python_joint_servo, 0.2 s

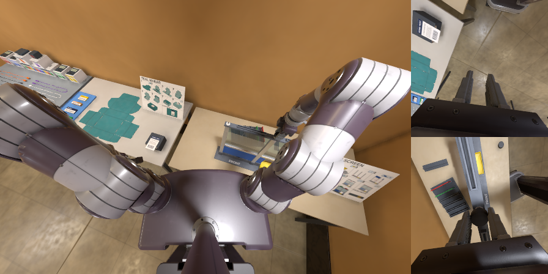R joints 33 12 28 106 1 34 -104, 343 -372 1222, -1 1 -100, -94 33 1, 35. L joints 54 -7 44 135 68 -6 -32, 172 382 1183, 3 22 -98, -100 -1 -4, 28. Torso joints 974. Base. Head 0 62. Camera 6 0 1831, 47 0 -88, 0 -100 0
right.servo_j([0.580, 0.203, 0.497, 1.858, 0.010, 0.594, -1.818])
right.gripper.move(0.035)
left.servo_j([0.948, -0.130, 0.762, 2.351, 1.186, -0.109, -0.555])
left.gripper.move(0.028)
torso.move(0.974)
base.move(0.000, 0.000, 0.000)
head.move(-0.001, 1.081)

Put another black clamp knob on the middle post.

right.servo_j([0.579, 0.210, 0.501, 1.856, 0.010, 0.586, -1.818])
right.gripper.move(0.000)
left.servo_j([0.947, -0.130, 0.762, 2.351, 1.186, -0.109, -0.555])
head.move(0.001, 1.079)
